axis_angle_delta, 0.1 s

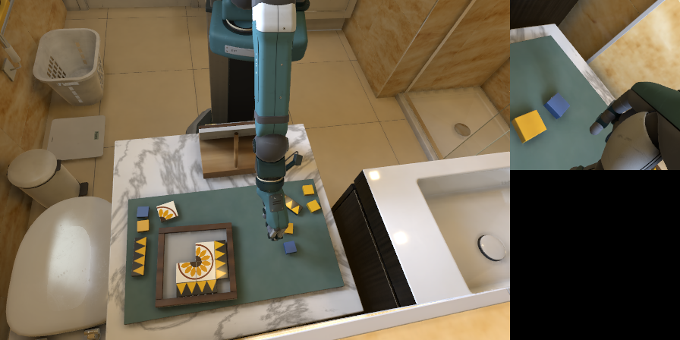R 676 92 74, 4 -10 -99, 96 26 2, 29, tips 15 15 125, 15 75 125, 6 44 74. Base. Camera 936 -12 822, -49 7 -87, -1 100 9

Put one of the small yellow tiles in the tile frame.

position: -2.1 3.5 0.0; rotation: 0.21 0.13 0.97 3.1; gripper: 2.7; thumb: 0.0 0.3 0.0; index: 0.0 -0.3 -0.1; middle: 0.0 0.0 -0.1
base: 0.0 0.0 0.0
